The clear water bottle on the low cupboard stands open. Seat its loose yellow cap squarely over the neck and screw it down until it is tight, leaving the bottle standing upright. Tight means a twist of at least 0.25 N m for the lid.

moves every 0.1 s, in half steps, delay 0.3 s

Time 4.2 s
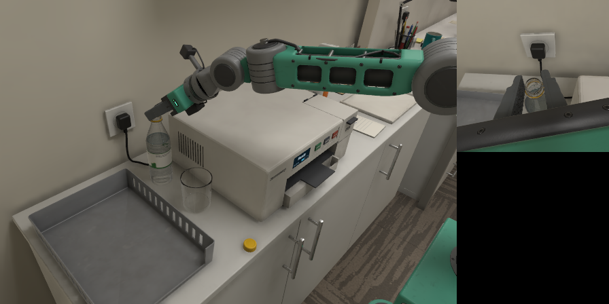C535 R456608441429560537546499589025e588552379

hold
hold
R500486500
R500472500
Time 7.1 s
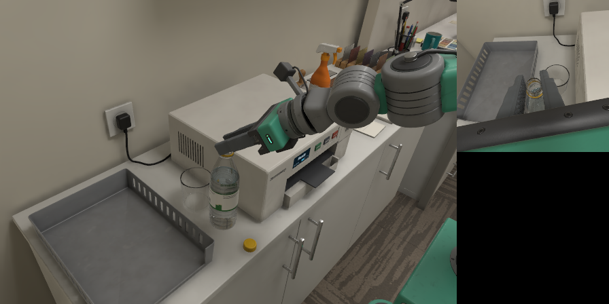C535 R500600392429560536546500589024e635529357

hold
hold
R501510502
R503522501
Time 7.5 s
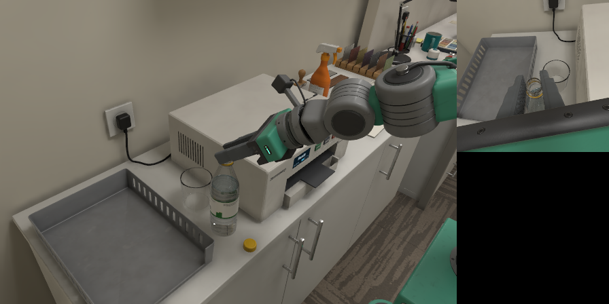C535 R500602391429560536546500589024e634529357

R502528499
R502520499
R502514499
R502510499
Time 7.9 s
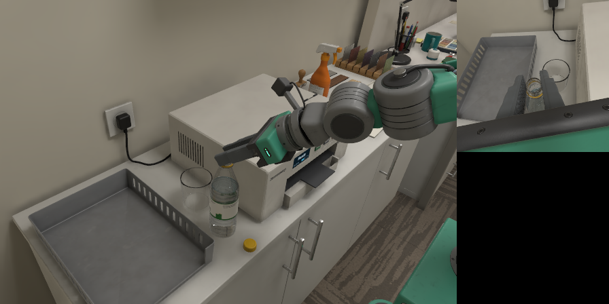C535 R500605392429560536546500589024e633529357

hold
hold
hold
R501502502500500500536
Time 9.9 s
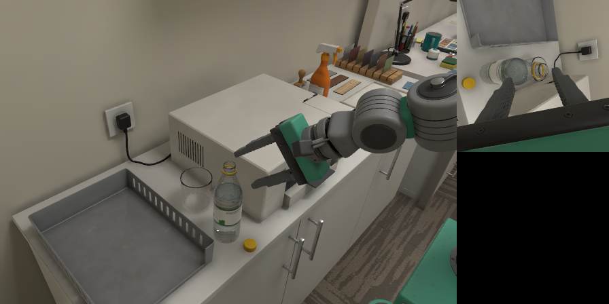C535 R512606385434565537439425525060e642528357

R530528482539460479500
R539544477530470484500
R537556477527474485500
R531568479527474485500
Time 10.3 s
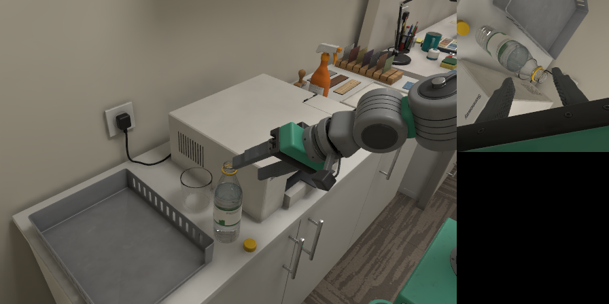C535 R514608384434566537425446463060e644528357

R524576484527474485500
R517580488527474485500e464498493
R512580492527474485500e453500490
R507578496527472485500e446502489
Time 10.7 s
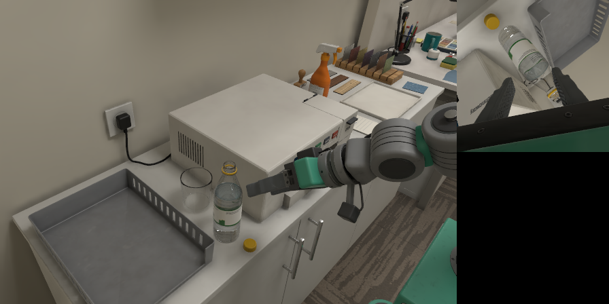C535 R521620379434565537429463439060e644529357

R502574499527472485500e444508489
R499560503527474485500e448510490
R496544501525476487500e459510490
R496524501516484492500e475506496
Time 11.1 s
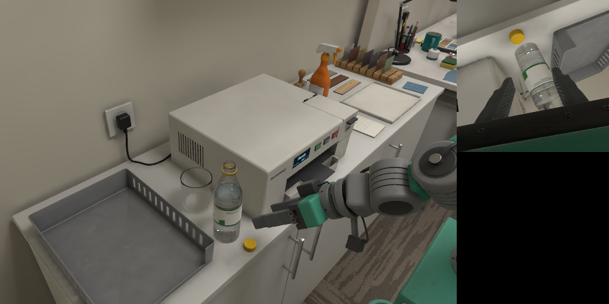C535 R523636378434566537440484422060e633529355

R498510501e491502499
R500500500500498500500e500498500
Re502498499
hold
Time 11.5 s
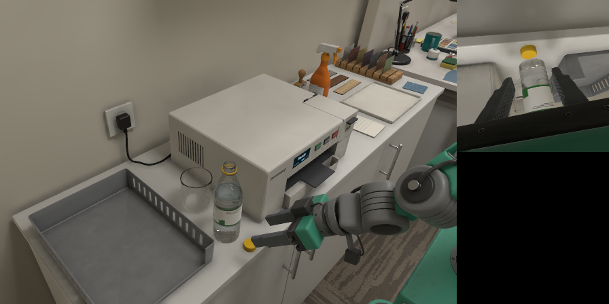C535 R523644378434565538451501413060e627531354

R495510504500500500497
R483530512
R476546516
R475550515498500501500
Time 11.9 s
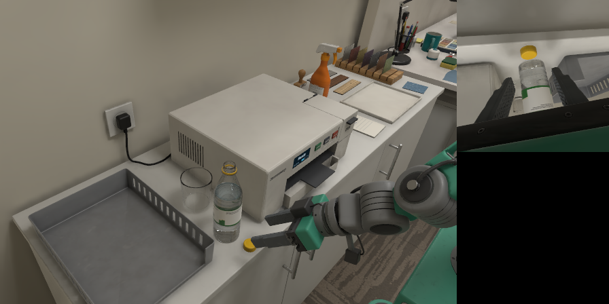C535 R522644378434565537451500413060e626531354

R480544511
R486536509
R492526507500500500489
R495516504
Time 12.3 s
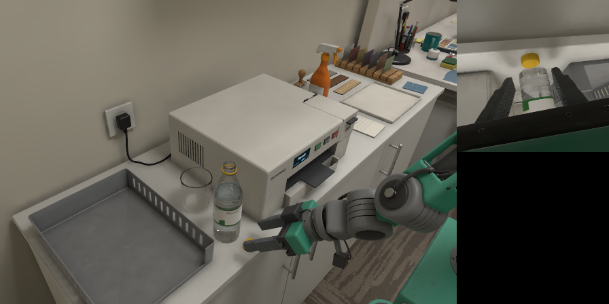C535 R518653381434566537451500413057e615535354

R496508501
hold
hold
R500500500500500500460
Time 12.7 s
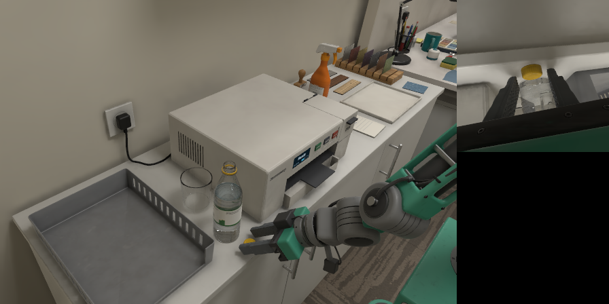C535 R516658382434566537451500413046e610537354

R500500500500500500460
R500500500500500500463
hold
hold
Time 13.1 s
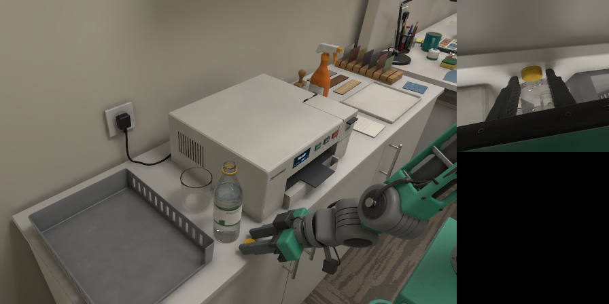C535 R516658382434566537451500413033e610537354

hold
R502480499
R505456496
R507424496500502500500
R509406495500504500500
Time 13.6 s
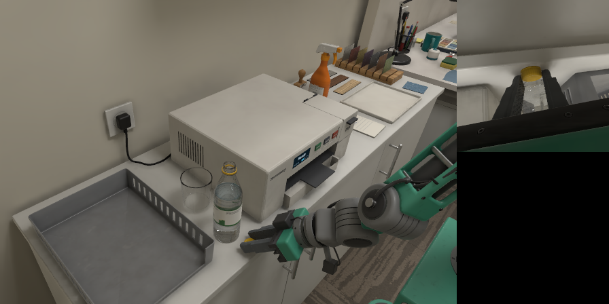C535 R516657382434566537451500413030e611536354

R508392493500508500500
R508390493499508498500
R504390492499508498500
R503390495500510500500
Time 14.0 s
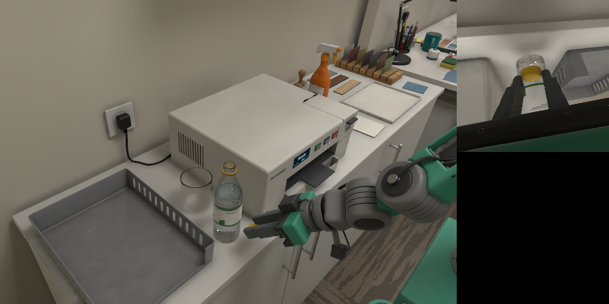C535 R518639381435565538449499414030e627530355

R500388494500510500500
R497392492500508500500
R494408496501506497500
R494430500501506497500
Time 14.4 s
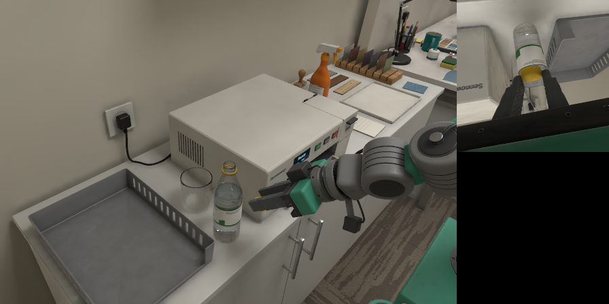C535 R519617380437565542444499417030e640528356

R494462502500504500500
R498486501
hold
hold
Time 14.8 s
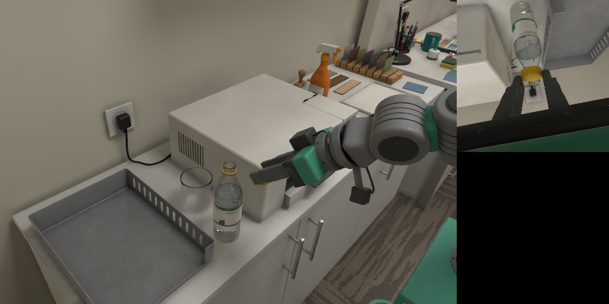C535 R518603379439566544441500419030e643527357

R470490523
R444482546
R428490558
R437500552
R456512538
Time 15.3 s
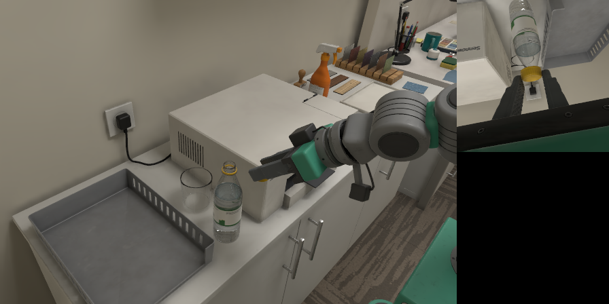C535 R514601382439566544441500419030e639527356

R474520523
R491516509
hold
hold
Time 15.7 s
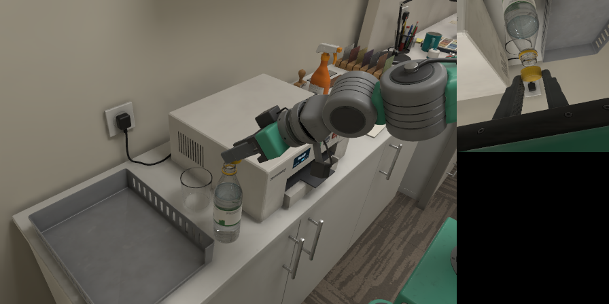C535 R503602391439566544441500419030e630528356

hold
R499504498
R501510497
R502512499
R502512499
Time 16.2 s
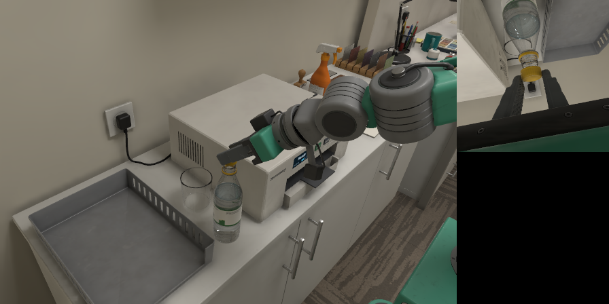C535 R502603392439566544441500419030e629528356

R500514500
R500516500
hold
hold
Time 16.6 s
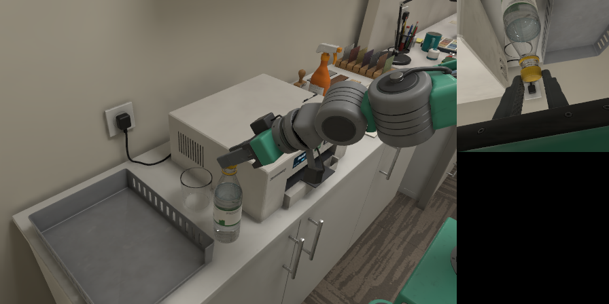C535 R502606392439566544441500419030e629528356

hold
R500504500501500497518
hold
hold
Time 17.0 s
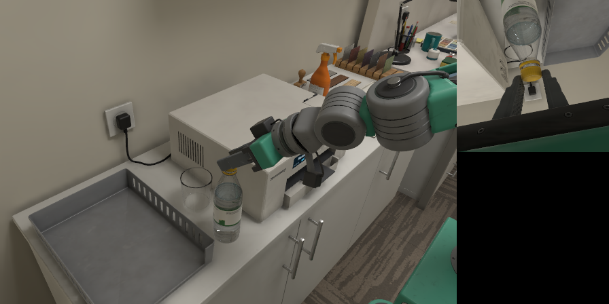C535 R502607392439565544441500419030e628528356

hold
hold
hold
hold
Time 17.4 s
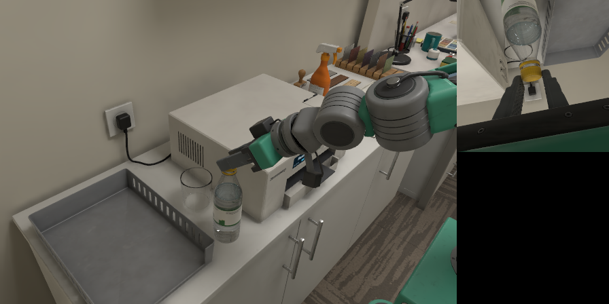C535 R502607392439566545441500419032e628528356

hold
R500502500496502495500
R500504500489502485500
R500504500482500477500
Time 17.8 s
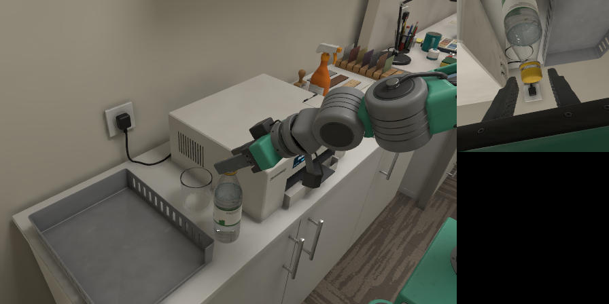C535 R502607392439566545441501419048e628528356

R500502500479500473500
R502504499478500472500
R502504499480500471500
R504504499480498471500
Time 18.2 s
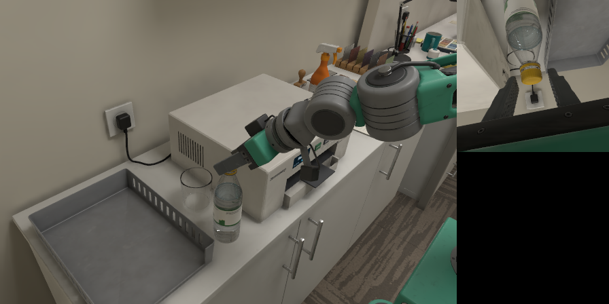C535 R502608392448576539441500420048e624529357

R501502497478500472500
R502502499477500470500
R502502499477500470500
R504500499478500472500
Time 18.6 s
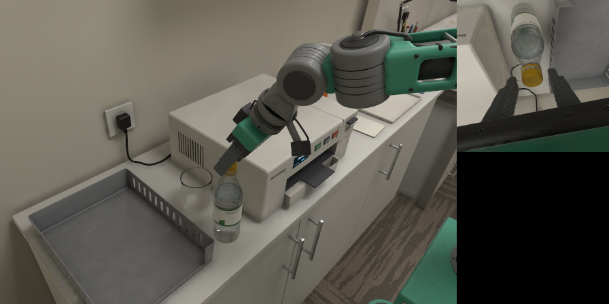C535 R503609391464590527441500419048e615531359

R504500499480500471500
R503500497480500471500
R501502496481500475500
R504500499485500482500
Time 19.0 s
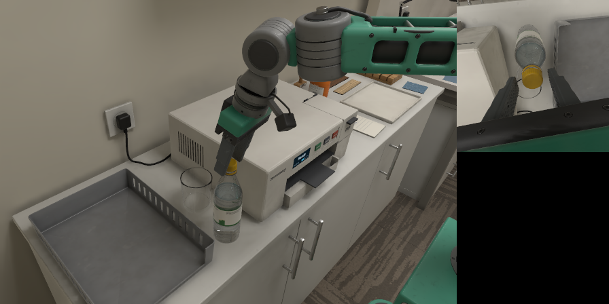C535 R504609391484598512441500419048e603536363

R503500501492500490500
hold
hold
hold
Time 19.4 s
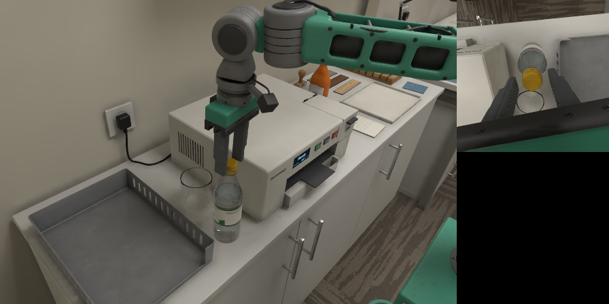C535 R504609390500600501441500419048e594542367

R501500502500500500494
R499500503
hold
hold
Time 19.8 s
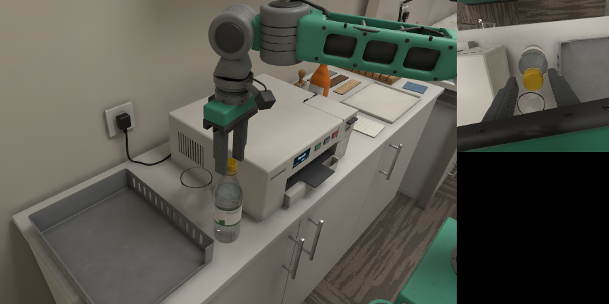C535 R504609390500600500441500419048e594542368

hold
hold
R500500500501500502460
R500500500501500502460
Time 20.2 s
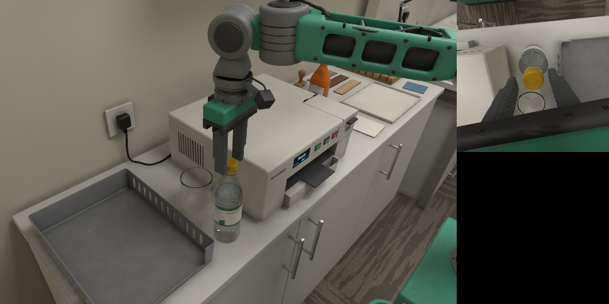C535 R504609391500600500441500419048e594542368

R500498500500500500467
R500498500
hold
R502502499
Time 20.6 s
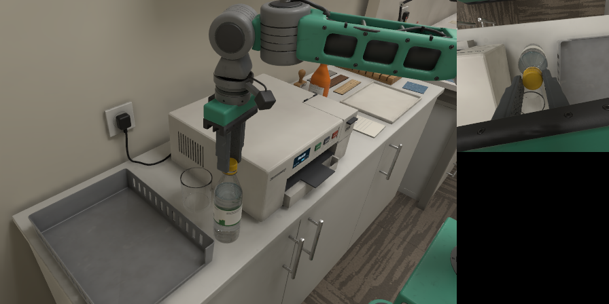C535 R504609391500600500441500419030e594542368

R502510499
R500514500500524500500
R500516500500566500500
R500518500498600501500
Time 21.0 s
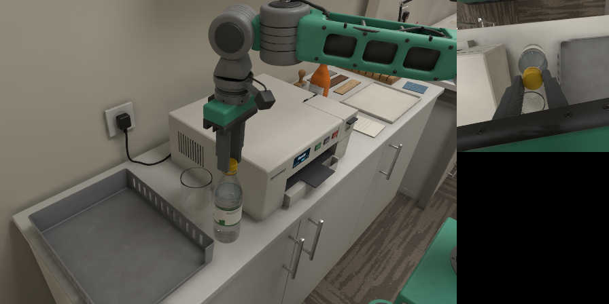C535 R504609391500600500441500419030e594542368

R500520500498612501500
R500522500498614501500
R500522500499614498500
R500524500500614500500
